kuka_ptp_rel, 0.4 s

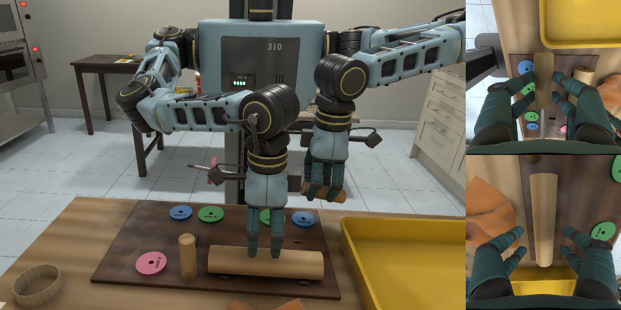R joints 73 4 -67 68 66 -101 -121, 520 15 99, 0 2 -100, -100 1 0, 58, tips 19 -37 131, 19 37 131, -19 37 131, -19 -37 131. L joints 111 42 -110 116 -78 76 69, 412 125 126, 0 -3 -100, 100 -1 0, 20, tips 19 18 130, 19 -18 131, -19 -18 131, -19 18 131. Torso joints 630. Base. Camera 943 -13 457, -89 -6 -44, -7 100 1

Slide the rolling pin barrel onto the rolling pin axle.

R: PTP_REL {A1 0.03, A2 -0.58, A3 -0.27, A4 -0.51, A5 -0.30, A6 0.01, A7 0.26}
R: GRIP(58.7)
L: GRIP(5.3)
L: SET_thumb({thumb_x 0.0, thumb_y 1.1, thumb_z 1.6})
L: SET_ring({ring_x 0.0, ring_y -1.0, ring_z -1.6})
